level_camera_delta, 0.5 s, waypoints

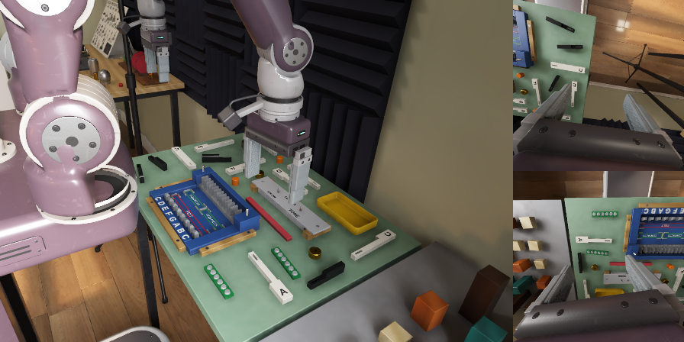R 43 331 532, 0 100 0, -69 0 73, 94. L -275 308 1071, 0 100 0, -54 0 84, 94. Base. Camera 541, 2 50 86, 100 -5 0

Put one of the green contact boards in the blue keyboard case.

R527588514500402500432 L501500500500500500500 B500500500
